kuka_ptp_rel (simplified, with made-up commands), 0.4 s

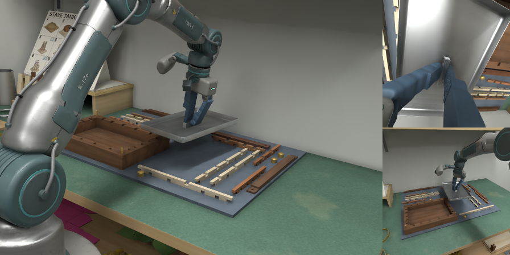R joints -1 34 79 9 66 4, 658 50 119, 2 14 -99, 12 98 14, 11. Torso joints 78. Base. Camera -363 -600 506, 80 50 -32, 55 -83 6

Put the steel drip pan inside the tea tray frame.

PTP_REL {A1 -9.20, A2 -6.34, A3 9.77, A4 -2.69, A5 -8.63, A6 39.56}
GRIP(0.3)
